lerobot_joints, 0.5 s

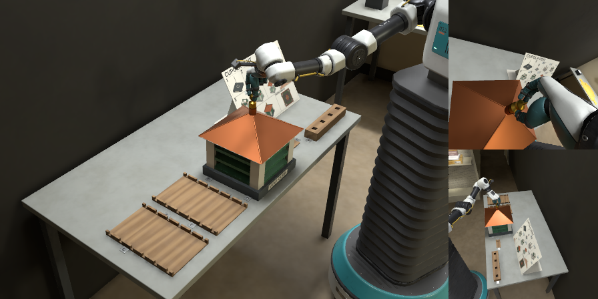R joints 68 -2 28 -37 -107 103, 613 -315 332, 0 0 -100, -32 -95 0, 23, tips 15 28 124, 24 66 125, 6 66 125, -10 43 56, -22 42 51. Torso joints 458. Base. Camera 1499 984 1222, -41 -70 -58, -86 50 1
{"j1.pos": 68.0, "j2.pos": -2.0, "j3.pos": 28.3, "j4.pos": -36.9, "j5.pos": -107.3, "j6.pos": 102.6, "grip.pos": 24, "thumb_x.pos": 15.0, "thumb_y.pos": 27.8, "thumb_z.pos": 124.0, "index_x.pos": 24.2, "index_y.pos": 66.2, "index_z.pos": 125.1, "middle_x.pos": 6.5, "middle_y.pos": 65.8, "middle_z.pos": 125.3, "ring_x.pos": -10.1, "ring_y.pos": 43.3, "ring_z.pos": 55.5, "little_x.pos": -22.0, "little_y.pos": 41.9, "little_z.pos": 51.0, "t1.pos": 458.2, "forward.pos": 0.0, "left.pos": 0.0, "turn_left.pos": 0.0}

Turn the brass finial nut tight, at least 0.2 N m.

{"j1.pos": 55.9, "j2.pos": -2.1, "j3.pos": 52.8, "j4.pos": -39.2, "j5.pos": -102.6, "j6.pos": 75.9, "grip.pos": 25, "thumb_x.pos": 15.1, "thumb_y.pos": 27.7, "thumb_z.pos": 124.0, "index_x.pos": 24.2, "index_y.pos": 66.4, "index_z.pos": 125.0, "middle_x.pos": 6.7, "middle_y.pos": 65.9, "middle_z.pos": 125.2, "ring_x.pos": -10.1, "ring_y.pos": 42.3, "ring_z.pos": 57.5, "little_x.pos": -22.0, "little_y.pos": 40.9, "little_z.pos": 52.0, "t1.pos": 458.2, "forward.pos": 0.2, "left.pos": -0.1, "turn_left.pos": 0.0}
